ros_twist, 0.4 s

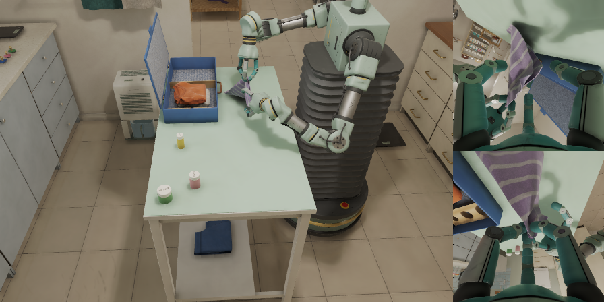R 496 85 1020, 8 34 -94, -71 68 19, 3, tips 0 -9 145, 10 5 145, -7 2 144. L 479 135 941, 32 -86 -39, 35 49 -80, 80, tips 0 48 146, 42 -24 147, -41 -24 146. Base. Camera 632 1522 1855, -2 -75 -66, -100 4 -1

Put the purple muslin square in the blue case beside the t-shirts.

right_twist: {linear: {x: 0.000, y: 0.000, z: 0.000}, angular: {x: 0.00, y: 0.00, z: 0.00}}
right_gripper: {position: 0.000}
right_thumb: {thumb_x: 0.000, thumb_y: 0.000, thumb_z: 0.000}
right_index: {index_x: 0.000, index_y: 0.000, index_z: 0.000}
right_middle: {middle_x: 0.000, middle_y: 0.000, middle_z: 0.000}
left_twist: {linear: {x: 0.007, y: -0.018, z: -0.008}, angular: {x: 0.00, y: 0.00, z: 0.00}}
left_gripper: {position: 0.043}
left_thumb: {thumb_x: 0.000, thumb_y: -0.042, thumb_z: 0.000}
left_index: {index_x: -0.036, index_y: 0.020, index_z: 0.000}
left_middle: {middle_x: 0.033, middle_y: 0.020, middle_z: 0.000}
cmd_vel: {linear: {x: 0.000, y: 0.000}, angular: {z: 0.000}}
